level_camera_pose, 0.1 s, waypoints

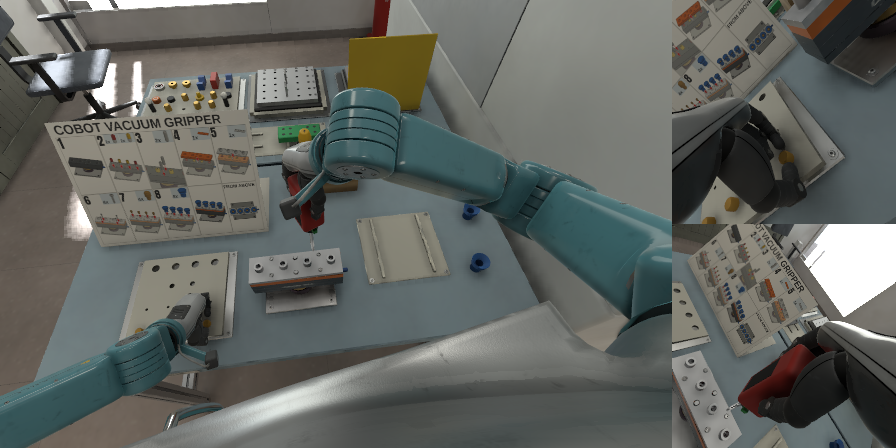R -47 387 307, -1 100 -1, -54 0 84, 35, tips 16 20 124, 23 70 125, 6 70 125. L -277 660 186, 0 100 0, 13 0 -99, 11, tips 18 -28 106, 18 -66 108, 6 -43 74. Base. Head -17 56. Camera 673, 0 83 56, 100 0 0
R488597327499600499446500584035t500500500i500500500m500500500 L431665296500600500513500401011t500500500i500500500m500500500 B500500500 E500500

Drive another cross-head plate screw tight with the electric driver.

R485596325499600499452500588020t503542483i498480493m500480491 L431665296500600500513500401012t500501501i499500500m500500499 B499500500 E501500
